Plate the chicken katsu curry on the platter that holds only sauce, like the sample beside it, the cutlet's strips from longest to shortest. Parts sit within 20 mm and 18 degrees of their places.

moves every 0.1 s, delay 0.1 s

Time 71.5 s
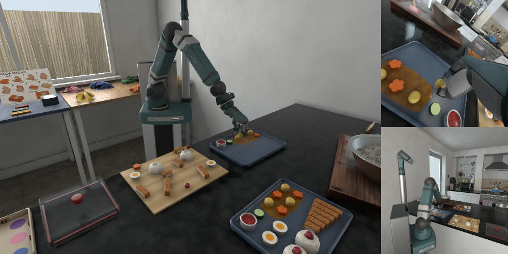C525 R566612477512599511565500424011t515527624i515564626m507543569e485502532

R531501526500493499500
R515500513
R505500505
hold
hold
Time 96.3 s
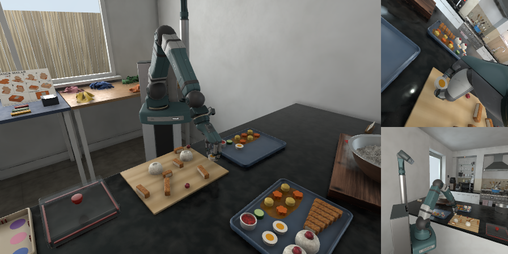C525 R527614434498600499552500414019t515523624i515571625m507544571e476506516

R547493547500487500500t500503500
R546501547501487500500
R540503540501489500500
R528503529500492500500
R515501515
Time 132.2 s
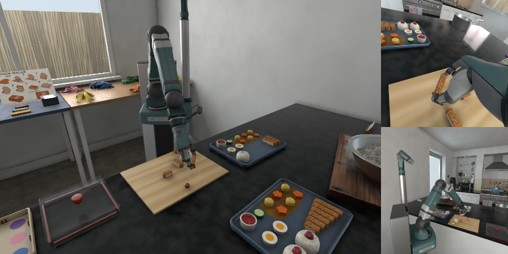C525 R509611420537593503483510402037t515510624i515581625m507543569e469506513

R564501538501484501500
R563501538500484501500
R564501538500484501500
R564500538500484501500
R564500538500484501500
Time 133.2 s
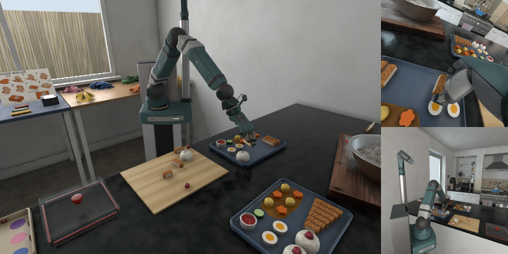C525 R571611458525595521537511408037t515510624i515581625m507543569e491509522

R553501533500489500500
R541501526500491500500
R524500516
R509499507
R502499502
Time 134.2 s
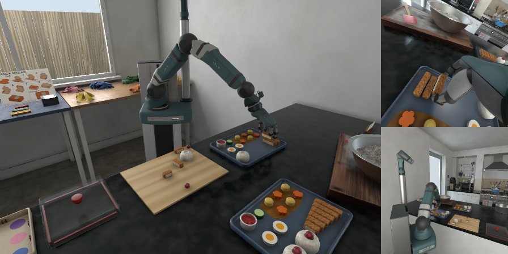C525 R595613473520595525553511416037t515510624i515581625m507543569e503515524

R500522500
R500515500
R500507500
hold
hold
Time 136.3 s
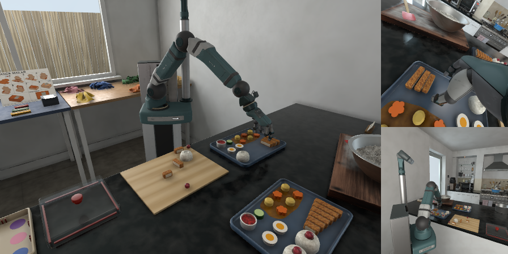C525 R585610470516596520555508417041t515509624i515585625m507543573e497511525

R440500478492494508500
R440500478492495508500
R440500477493496508500
R440500476493496508500
R439501476493496509500
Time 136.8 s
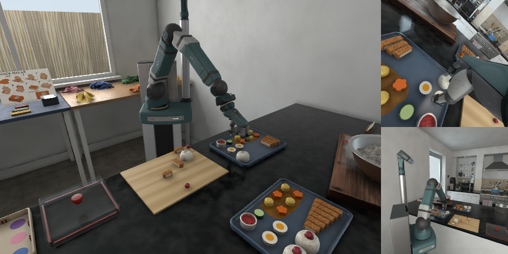C525 R552609457502600506563504422041t515509624i515585625m507543574e481503526

R439500476493496509500
R439500476494497509500
R438501476494497509500
R438501476495498510500
R438500475495498510500
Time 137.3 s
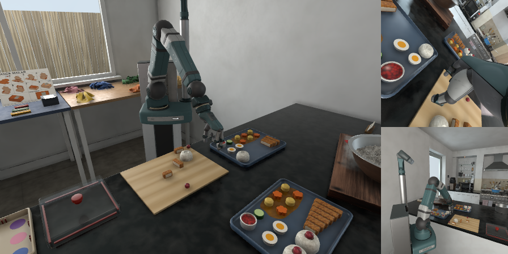C525 R524610447488599495566505425041t515509624i515585625m507543574e472500527

R439500476495498510500
R444500478496498509500
R453500481497498508500
R467500487498499506500
R483500493
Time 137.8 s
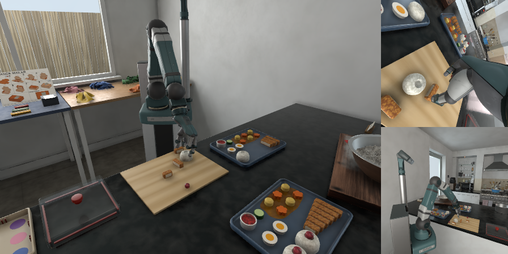C525 R495610435472595487568510427041t515509624i515585625m507543574e465500525

hold
hold
hold
hold
R500511500i500498500
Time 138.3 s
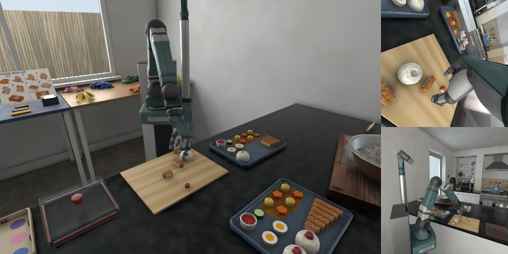C525 R491610434470594486568511427041t515509624i515585625m507543574e464500524

R500522500i500499500
R500528500
R500526500500499500500
R500518501
R500509500
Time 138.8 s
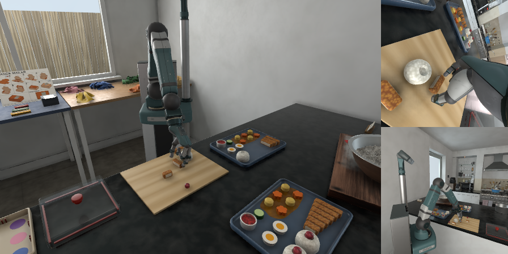C525 R491621434470594486568511428040t515509624i515584625m507543574e466503518

hold
R500500500500500500500
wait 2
Rt500504500i500494500
hold
Rt500504500i500494500
Rt500504500i500495500
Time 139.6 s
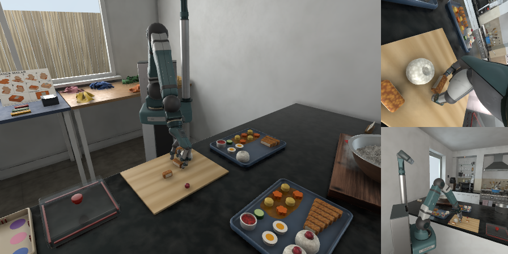C525 R491622434470594486568511428035t515512624i515579625m507543574e467503517

Ri500495500
Rt501500500i501498500
Rt501503500i501497500m500500498
Rm500500497
R500500500501503498500t500505500i500496500m500500497
R499500499504509495500m500500497
R498499498507518491500
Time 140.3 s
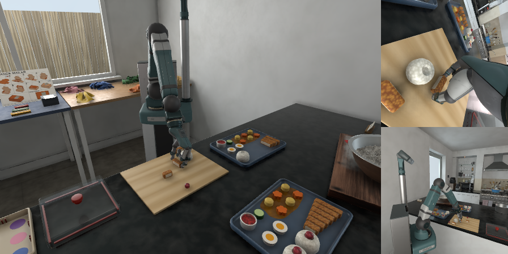C525 R491622434470595487567511427032t515513625i515577625m507543571e467503517

R497500497509526486500m500500498
R497500497509532483500
R496500497507535482500
R495500499505533482500
R496501500503529484500
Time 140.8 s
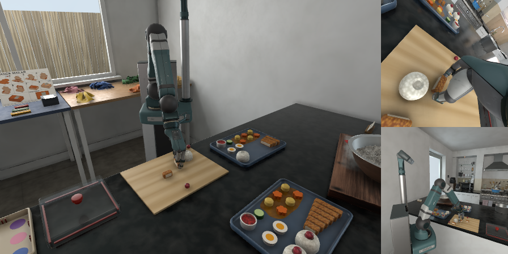C525 R491622433498599510524510403032t515513625i515577625m507543569e465504515

R497494500502520489500
R498481500501509495500
R510472504500500499500
R529471511500493500500
R548478517500489500500
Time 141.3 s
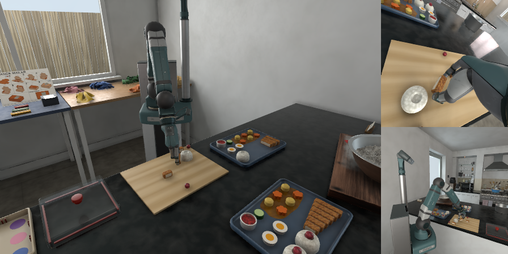C525 R493614434514598511504511401032t515513625i515577626m507543569e464501522

R560490520500487499500
R565498523500486499500
R567501524500485499500
R568501525500485499500
R569502525500486499500
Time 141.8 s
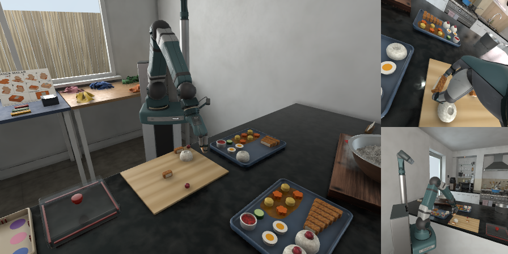C525 R520610444512598514525511404032t515513625i515577626m507543569e471501525

R569502526501487499500
R569502526501487499500
R569501526500487499500
R569501526500488499500
R568502526500489498500
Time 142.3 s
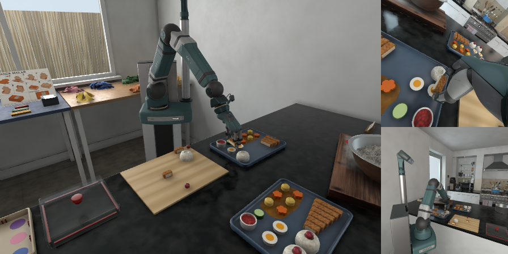C525 R558610458508598518550511414032t515513625i515577626m507543569e487506523

R567502526500489498500
R562501524500490499500
R552501520500493499500
R535501514500495499500
R517501508
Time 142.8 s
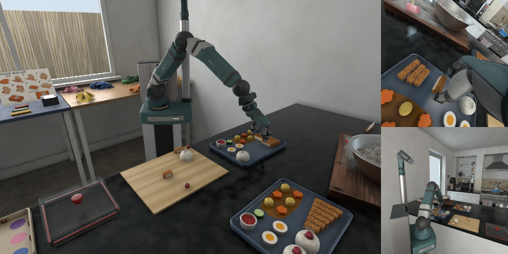C525 R586611468507598519562511423032t515513625i515577626m507543569e499513523

hold
R500500501
hold
R500505500
R500514500
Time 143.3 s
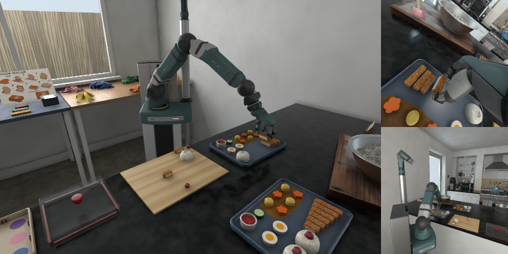C525 R590611470507598519564511424032t515513625i515577626m507543569e501515523

R500521500
R500524500
R500519500
R499510500
R499503500
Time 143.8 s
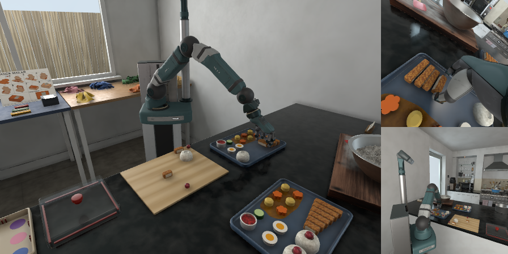C525 R590621470507598519564511424032t515513625i515577626m507543569e504518521

hold
hold
hold
Rt500502500i500498500
Rt500501500i500501500
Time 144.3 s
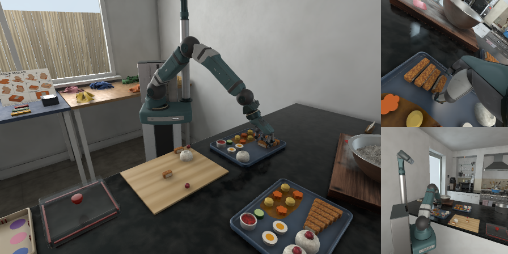C525 R590622470507598519564510424032t515513625i515577626m507543569e504518521

Rt500498500i500502500
Rt500497500i500503500
hold
Ri500502500
Rt500501500i500502500m500500503
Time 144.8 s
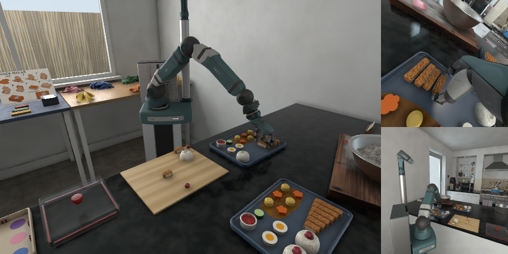C525 R590622470507598519564511424035t515511625i515580626m507543569e504518521

Rm500500504
R500497500m500500504
R500491500m500500503
R500484500
R500478500
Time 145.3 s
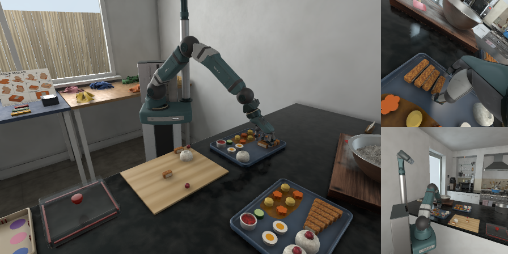C525 R590618470507598519564511424035t515512625i515581626m507543574e503517522

R500480500
R500489500
hold
hold
hold
R494493499503504500500t500511500i500488500
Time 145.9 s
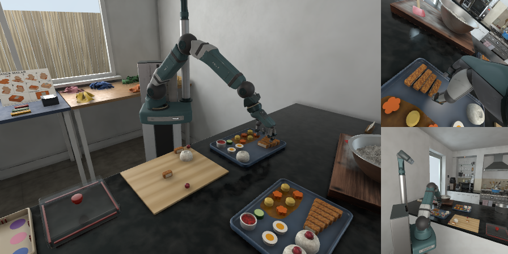C525 R590613470507598519564511424035t515512625i515581626m507543574e502515523

R487487498506510500500
R474489496511519500500t500511500i500489500
R463495495516528501500t500504500
R456500494518534501500t500504500
R454501494518536502500t500503499i501495499
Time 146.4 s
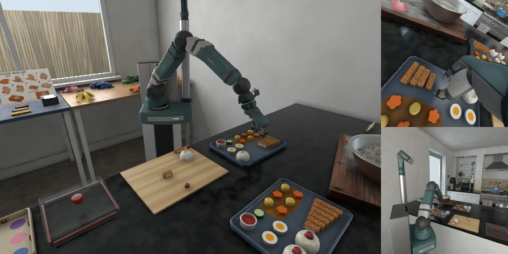C525 R581609469513594531543523413018t515523625i515569626m507543574e496511523

R453501494517537502500i500499500
R453501494516537503500t500501500
R453501494515538503500
R453501495515539504500
R453501495514539505500
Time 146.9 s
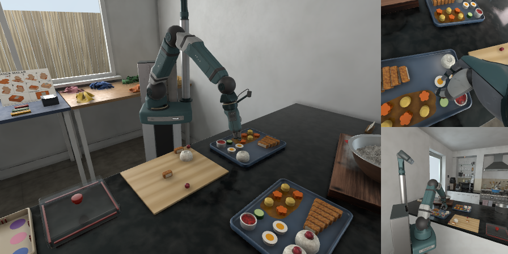C525 R556609467539582541475552418015t515526625i515568626m507543574e485505524

R453501496513539505500
R454500496512539506500
R454500497511539507500
R455500497510539507500
R456500498510540508500
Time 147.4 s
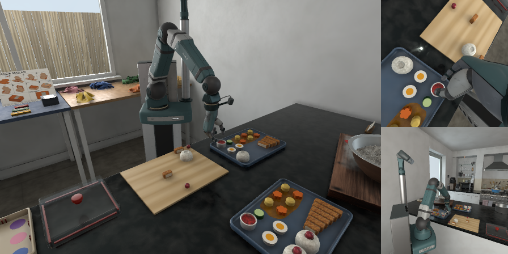C525 R532609464555580524427560467015t515526625i515568626m507543574e477502524

R457500499510540509500
R458500499509540510500
R459500498509539511500
R459499498508539512500
R460500498508539513500
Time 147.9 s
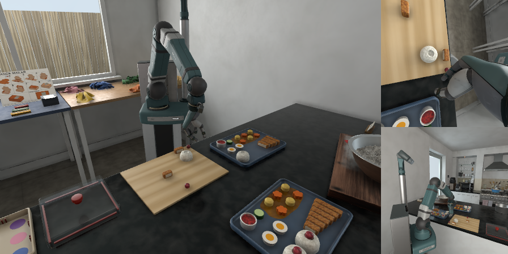C525 R512609462550586500417548528015t515526625i515568626m507543574e473502523

R462500498507538514500
R468500498506533513500
R476500499505525511500
R487500500503514507500
R497500500501505503500
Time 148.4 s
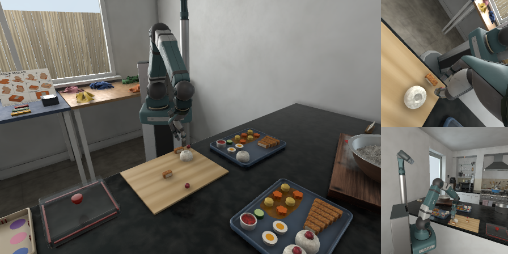C525 R492610460526596487442526577015t515526625i515568626m507543574e470504517

hold
hold
R499511499500501500500
R497522498
R497527498500501500500
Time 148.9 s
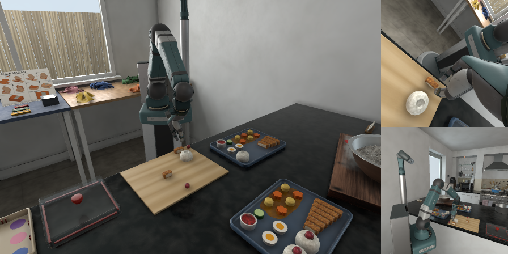C525 R491611460523596486446524580015t515526625i515568626m507543574e470505516

R499526500
R500518501
R500508500
R500502500
hold
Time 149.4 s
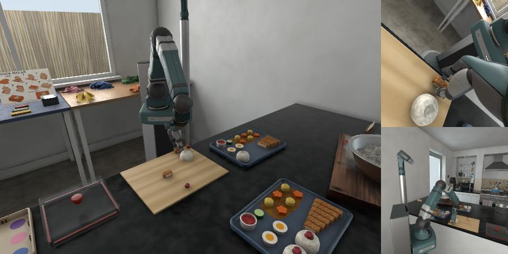C525 R490622460522596486446524581015t515526625i515568626m507543574e472508511

hold
hold
Rt500506500i501493500
hold
Rt500506500i501493500
Ri500497500
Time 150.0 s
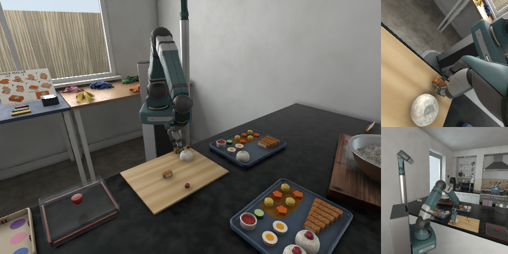C525 R490622460522596486446524581008t515530625i516563626m507543574e472508511

Rt500504498i500494498m500500499
Rm500500497
R500493500t500506498i501493498
R500480500m500500497
R512471500499494498500m500500497
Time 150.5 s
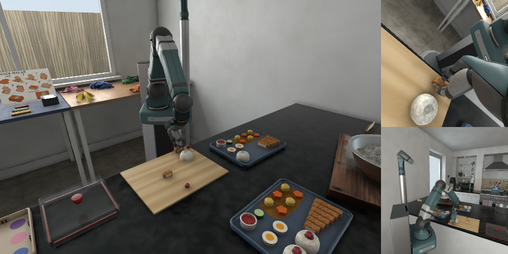C525 R490618460522596486446524581007t515531624i516561626m507543571e471507512

R532471501499482495500
R551480502498472492500
R562492502498466490500
R565499502498464490500
R567502501498464490500
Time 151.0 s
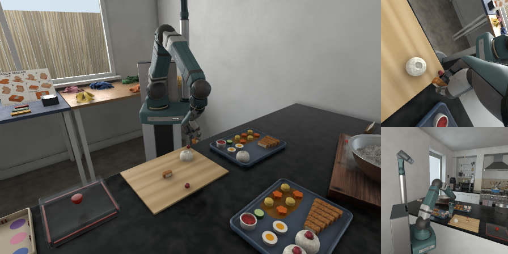C525 R513610462537593496422534552006t515531624i516561626m507543569e477505517

R567503500498465490500
R567503500498466490500
R568502499498466491500
R569502500498466491500
R568502500498467491500
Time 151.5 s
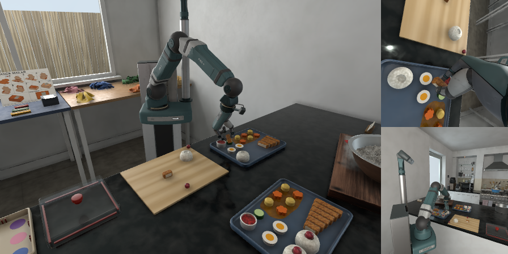C525 R550610464547586521413549497006t515531624i516561626m507543569e492513515

R569502500498468491500
R563502500498471492500
R553502500498476494500
R536502499498484495500
R517501499
